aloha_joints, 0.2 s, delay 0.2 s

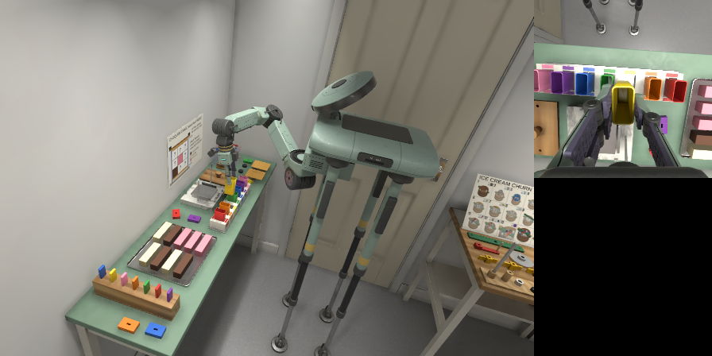R joints 53 113 -69 123 -48 98 73, 522 90 189, -20 -2 -98, -5 100 -1, 25. Torso joints 617. Base. Camera 173 1206 947, 14 -84 -53, -96 -25 14
[0.932, 1.977, -1.207, 2.140, -0.845, 1.708, 1.276, 0.21, 0.617, 0.000, 0.000, 0.000]

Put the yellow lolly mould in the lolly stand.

[0.901, 1.932, -1.299, 2.214, -0.923, 1.605, 1.378, 0.18, 0.618, 0.000, 0.000, 0.000]
